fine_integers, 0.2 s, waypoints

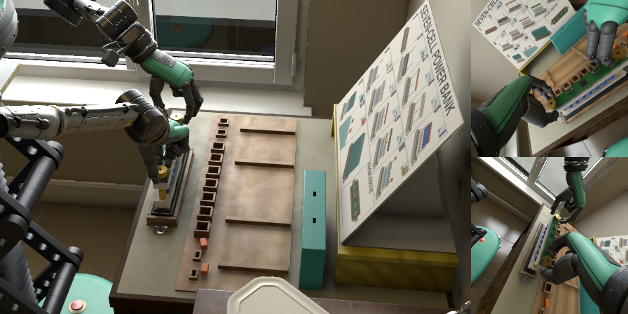R 386 -60 923, 1 1 -100, 10 100 1, 32, tips 15 23 124, 23 71 126, 6 70 126, -10 40 66, -22 39 59. L 384 115 923, 3 -1 -100, -100 9 -3, 32, tips 15 -24 124, 24 -70 126, 6 -70 125, -10 -40 66, -22 -39 59. Base. Camera 626 -1024 1714, -8 79 -61, 99 11 0
38567,-6040,92264,1538,31247,185,3238,1512,2316,12439,2349,7062,12570,593,7045,12563,-961,4049,6602,-2164,3914,5948,38406,11532,92325,-21140,23035,-460,3156,1495,-2358,12439,2405,-7023,12580,615,-7007,12548,-1008,-3996,6601,-2166,-3921,5914,0,0,0

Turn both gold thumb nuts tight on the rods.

38659,-6001,92411,-3126,31168,335,3217,1527,2281,12435,2350,7056,12572,593,7079,12493,-961,4050,6615,-2148,3916,5954,38406,11532,92325,-24218,19741,-332,3153,1504,-2315,12439,2404,-7028,12579,613,-7013,12545,-1013,-4002,6577,-2163,-3944,5828,54,-5,0
